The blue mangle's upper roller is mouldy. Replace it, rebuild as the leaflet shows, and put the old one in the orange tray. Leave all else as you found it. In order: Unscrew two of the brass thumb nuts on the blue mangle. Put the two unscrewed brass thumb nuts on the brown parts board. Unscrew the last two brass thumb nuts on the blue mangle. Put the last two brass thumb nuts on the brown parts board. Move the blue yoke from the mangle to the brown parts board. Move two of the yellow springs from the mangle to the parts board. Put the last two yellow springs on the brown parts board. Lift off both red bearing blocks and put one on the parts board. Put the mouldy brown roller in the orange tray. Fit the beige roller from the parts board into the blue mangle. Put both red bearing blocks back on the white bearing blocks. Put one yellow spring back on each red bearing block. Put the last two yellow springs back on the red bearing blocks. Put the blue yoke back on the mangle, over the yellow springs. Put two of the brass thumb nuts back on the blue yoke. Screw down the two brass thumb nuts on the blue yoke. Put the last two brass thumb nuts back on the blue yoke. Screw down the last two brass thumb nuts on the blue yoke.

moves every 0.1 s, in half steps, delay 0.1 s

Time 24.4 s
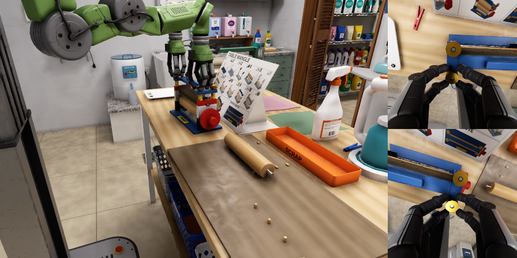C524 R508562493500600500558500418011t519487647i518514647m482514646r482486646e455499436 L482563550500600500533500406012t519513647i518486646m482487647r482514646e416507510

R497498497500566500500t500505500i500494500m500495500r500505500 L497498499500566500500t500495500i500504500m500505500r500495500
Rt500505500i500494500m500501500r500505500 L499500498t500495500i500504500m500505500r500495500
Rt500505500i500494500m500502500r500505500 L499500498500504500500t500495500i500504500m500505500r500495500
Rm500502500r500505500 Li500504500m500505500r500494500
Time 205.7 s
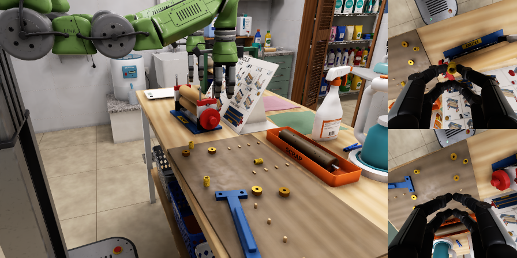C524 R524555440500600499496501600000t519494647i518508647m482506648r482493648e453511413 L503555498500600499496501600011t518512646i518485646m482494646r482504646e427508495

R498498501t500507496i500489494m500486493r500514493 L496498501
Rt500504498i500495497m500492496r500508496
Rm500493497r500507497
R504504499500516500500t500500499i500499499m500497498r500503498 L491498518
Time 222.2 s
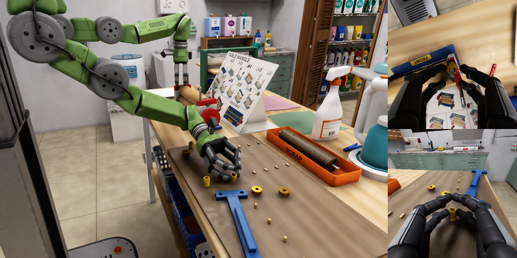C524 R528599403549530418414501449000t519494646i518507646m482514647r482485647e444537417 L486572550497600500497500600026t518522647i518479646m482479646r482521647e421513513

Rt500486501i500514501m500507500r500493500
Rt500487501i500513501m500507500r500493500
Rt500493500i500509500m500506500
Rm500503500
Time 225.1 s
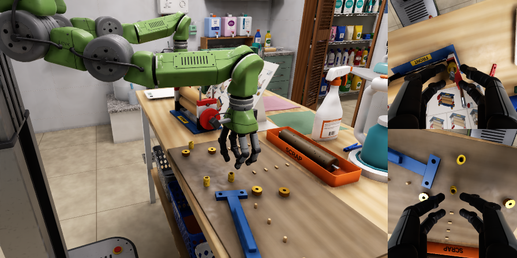C524 R531592407500600500449500586027t519478647i518522647m482522647r482478647e454522403 L486572550497600500496500600026t518522647i518479646m482479646r482521647e421513513

hold
hold
R496526501
R495552504
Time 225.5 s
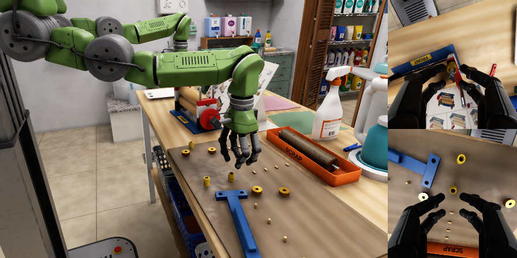C524 R531592407500600500448500586027t519478647i518522647m482522647r482478647e454522403 L486572550497600500497500600026t518522647i518479646m482479646r482521647e421513513

R497556503
R498546501
R497526499
R497506499
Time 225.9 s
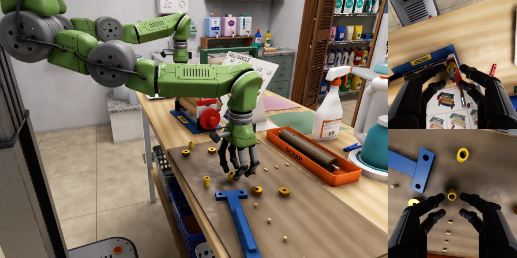C524 R531603407499600500448500586027t519478647i518522647m482522647r482478647e455526403 L486572550497600500497500600026t518522647i518479646m482479646r482521647e421513513

hold
Rt500503500i500497500m500497500r500504500
Rt500505500i500495500m500495500r500506500
R498500501t500505500m500495500
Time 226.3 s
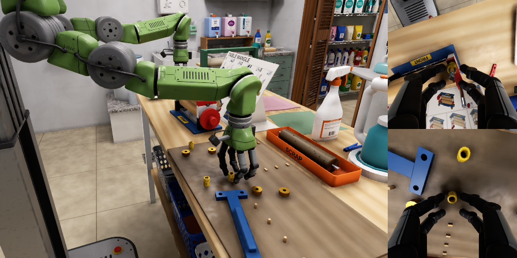C524 R531604407500600500448500586027t519479647i518522647m482522647r482478647e455526403 L486572550497600500497500600026t518522647i518479646m482479646r482521647e421513513

Rt500505500i500495500m500495500r500506500
Rt500505500i500495500m500495500r500506500
Rt500505500i500495500m500495500r500506500
Rt500501500i500499500m500495500r500506500
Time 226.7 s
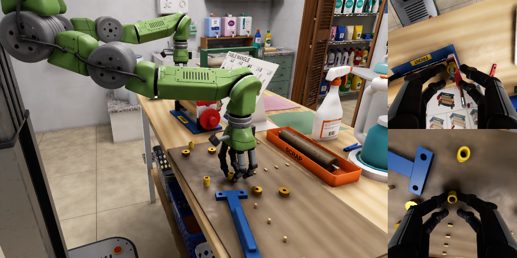C524 R531604407500600500448500586015t519485647i518516647m482516647r482485647e455526403 L486572550497600500497500600026t518522647i518479646m482479646r482521647e421513513

Rm500495500r500506500
Rm500495500r500506500
Rm500495500r500506500
Rm500495500
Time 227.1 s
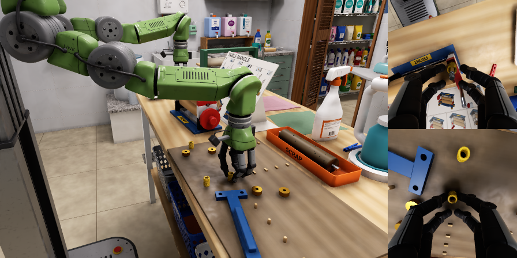C524 R531604407500600500448500586015t519485647i518516647m482510647r482492647e455526403 L486572550497600500497500600026t518522647i518479646m482479646r482521647e421513513

Rt500504499i500495499m500496499r500504498
Rt500509497i500488496m500490495r500511494
Rt500514494i500481491m500483490r500518489
R497496499t500514493i500479490m500481489r500519489
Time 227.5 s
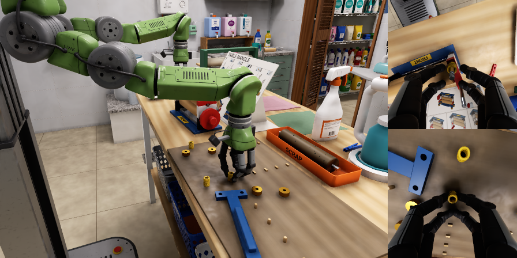C524 R531604407500600500448500586012t519487647i518515647m482507647r482495646e455526403 L486572550497600500497500600026t518522647i518479646m482479646r482521647e421513513

R497486499t500514493i500479490r500519489
R499476503t500514494i500479491r500519490
R495464517502502499500
R491454535500506500500
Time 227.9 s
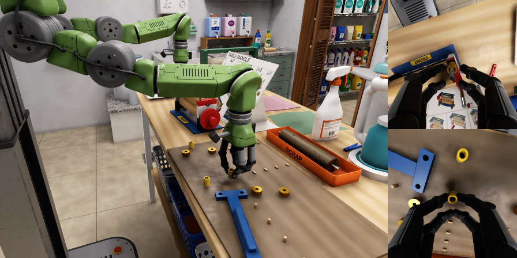C524 R531600408500600500449500586011t519487646i518514646m482506646r482496646e455525403 L486572550497600500497500600026t518522647i518479646m482479646r482521647e421513513

R483450561500510500500
R479450579501514502500
R478450588501514502500
R479448590501514502500
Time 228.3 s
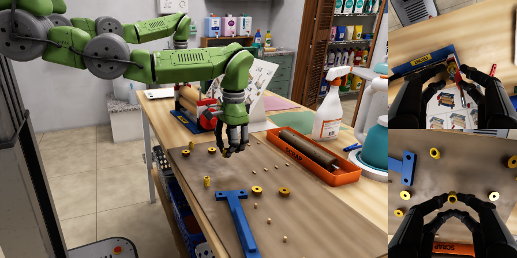C524 R528590422500600500456500590011t519487646i518514646m482506646r482496646e452522406 L486572550497600500496500600026t518522647i518479646m482479646r482521647e421513513

R479450590501516502500
R479450590501516502500
R479448590502516499500
R477448591502516499500e507486532 Le503498501
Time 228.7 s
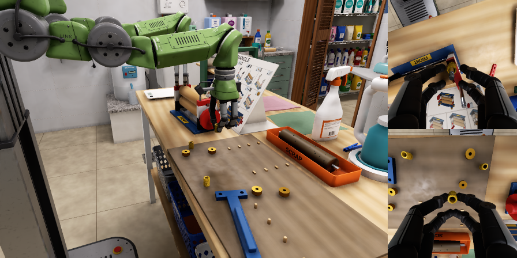C524 R523579441500600499466501594011t519487646i518514646m482506646r482496646e451516412 L486572550497600500497500600026t518522647i518479646m482479646r482521647e421513513

R476450589501516502500e513484536
R479448590501516502500e518472538 Le503502501
R479448590503516501500e516472541 Lm500499501
R478450588503514501500e517478543
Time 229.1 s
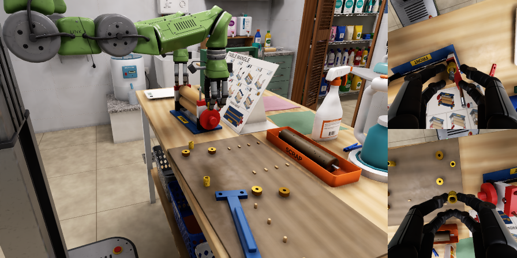C524 R519568461500600499478501598011t519487646i518514646m482506646r482496646e453511419 L486572550497600500497500600026t518522647i518479646m482479646r482521647e421513512

R478448588500514500500e518474546
R478450588500516500500
R480458588503516501500
R480468581503514501500
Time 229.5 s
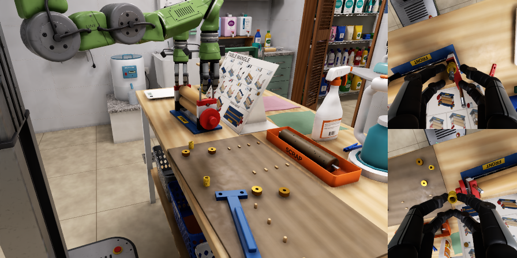C524 R514558480500600499489501599011t519487646i518514646m482506646r482496646e456505429 L486572550497600500497500600026t518522647i518479646m482478647r482521647e421513512

R484484563502510499500e512494540 Le503498501
R489500540502506499500e507508527 Le503496501
R493506517500504500500e505508513 Le503496501
Lm500501499
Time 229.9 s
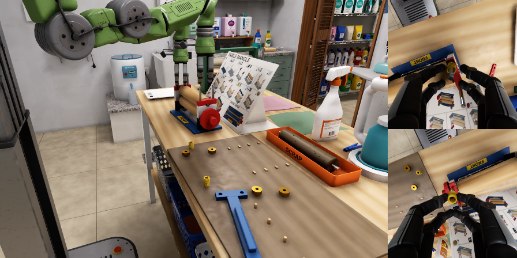C524 R512556493500600500496500600011t519487646i518514646m482506646r482496646e458502437 L486572550497600500497500600026t518522647i518479646m482478647r482521647e420513512

R499500496502500499500
R499498496
hold
Lm500499501
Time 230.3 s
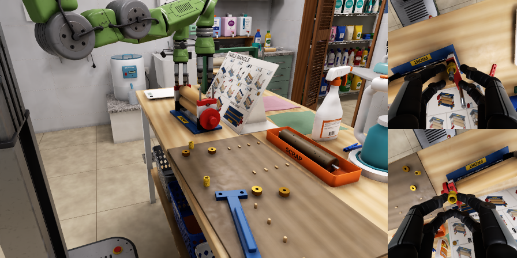C524 R511556493500600500497500600011t519487646i518514646m482506646r482496646e458503438 L486572550497600500496500600026t518522647i518479646m482479646r482521647e420512512

hold
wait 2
R501502496
R502506493
R500508494
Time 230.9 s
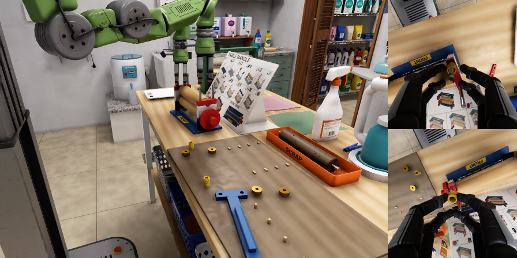C524 R512557493500600500496500600011t519487646i518514646m482506646r482496646e458503438 L486572550497600500496500600026t518522647i518479646m482479647r482521647e420512512

R499512496
R497518499
R497524499
R497530497
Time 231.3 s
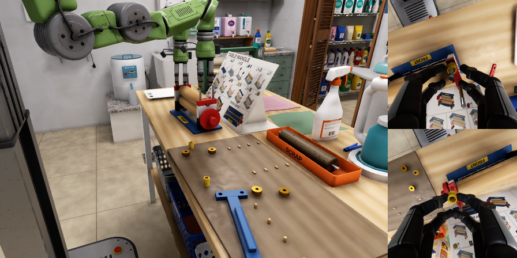C524 R512560493500600500497500600011t519487646i518514646m482506646r482496646e458505437 L486572550497600500496500600026t518522647i518479646m482479647r482521647e420512512

R499532496
R499534496
R499532498 Lm500500499
R497532497
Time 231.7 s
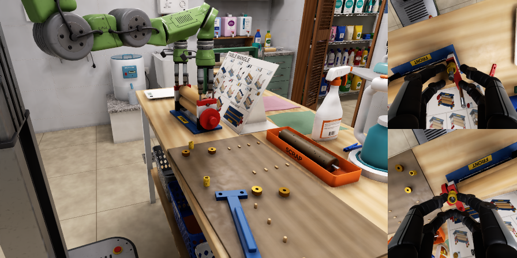C524 R512567492500600500497500600011t519487646i518514646m482506646r482496646e458508437 L486572550497600500497500600026t518522647i518479646m482479647r482521647e420512512

R497526497
R497516499 Lm500500501
R499504498 Lm500500501
hold
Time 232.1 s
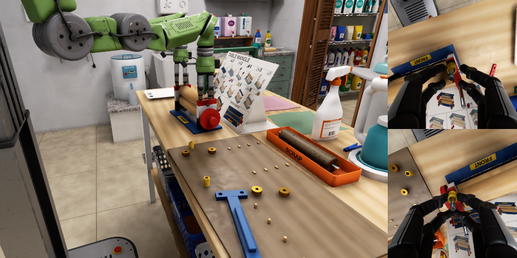C524 R512572492500600500497500600011t519487646i518514646m482506646r482496646e457511437 L486572550497600500497500600026t518522647i518479646m482479646r482521647e420512512

hold
Rt500511495i500485494m500486493r500515493
Rt500504499i500495498m500495498r500505498
Rt500499500i500501500m500501500r500499500
Ri500501500m500501500
